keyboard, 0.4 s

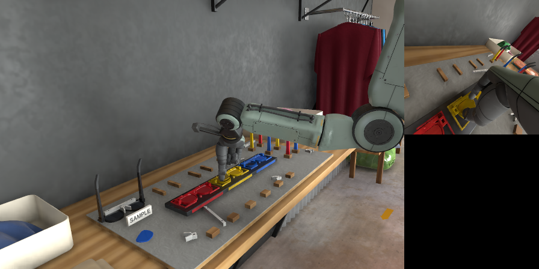R 50 381 923, -14 99 4, 25 -1 97, 14, tips 19 33 149, 20 78 150, 9 53 81, -13 50 73. Base. Camera 436, -1 26 97, 100 5 0

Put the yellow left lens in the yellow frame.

> z3 thumb 0 -7 1 index -1 9 1 middle 0 0 7 ring 0 -2 7
